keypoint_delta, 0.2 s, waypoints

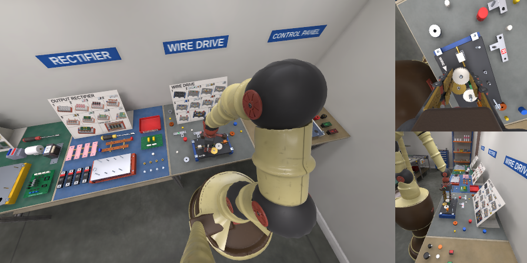R 67 790 354, 0 100 0, 13 0 99, 43. Base. Camera 1730, 0 86 51, 100 0 0

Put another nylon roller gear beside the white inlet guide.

R498501499504500511502499493 B500500500
